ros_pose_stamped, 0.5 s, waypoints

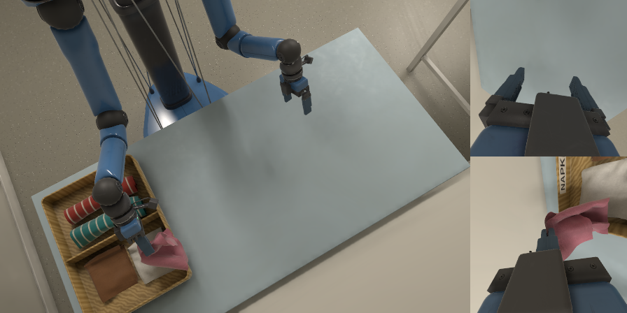R 724 -338 237, 73 0 -69, -69 -6 -73, 2. L 507 327 142, 43 0 -90, -89 -17 -42, 94. Base. Camera 932 -107 1318, -29 12 -95, 49 87 -4
right_pose: {position: {x: 0.7241, y: -0.3376, z: 0.2373}, orientation: {x: -0.670, y: 0.628, z: -0.288, w: 0.271}}
right_gripper: {position: 0.0021}
left_pose: {position: {x: 0.5070, y: 0.3268, z: 0.1423}, orientation: {x: -0.747, y: 0.628, z: -0.167, w: 0.141}}
left_gripper: {position: 0.0938}
base: {forward: 0.0000, left: 0.0000, turn_left: 0.000}

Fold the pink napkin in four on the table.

right_pose: {position: {x: 0.7585, y: -0.3794, z: 0.2124}, orientation: {x: -0.641, y: 0.643, z: -0.297, w: 0.294}}
right_gripper: {position: 0.0000}
left_pose: {position: {x: 0.5071, y: 0.3266, z: 0.1426}, orientation: {x: -0.747, y: 0.628, z: -0.167, w: 0.141}}
base: {forward: -0.0001, left: 0.0000, turn_left: 0.000}
